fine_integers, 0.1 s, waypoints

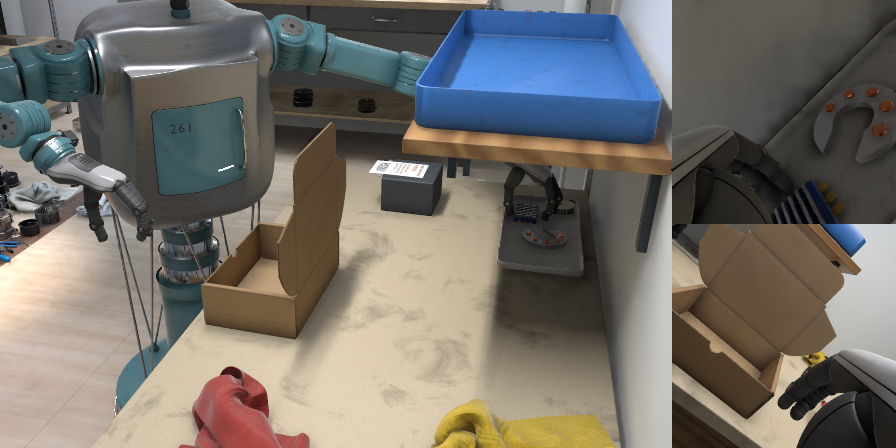R 473 -266 134, 20 15 -97, 78 57 25, 71, tips 15 4 125, 21 89 126, 4 90 125. L 589 519 19, 0 0 -100, -76 -65 0, 54, tips 15 -13 124, 21 -81 126, 4 -82 125. Base. Camera 1494 -510 621, -76 48 -43, 53 85 -1
47320,-26575,13358,13668,26874,3387,7054,1471,420,12480,2078,8948,12570,400,8999,12535,58864,51886,1862,-28543,13108,50,5398,1546,-1278,12423,2107,-8123,12553,410,-8229,12520,0,0,0

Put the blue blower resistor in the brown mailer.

47357,-26535,13373,13710,26861,3333,7117,1476,454,12475,2076,9007,12590,343,9053,12535,58835,51932,1752,-28529,13050,127,4610,1538,-1721,12422,2113,-7634,12552,410,-7726,12520,11,38,-7
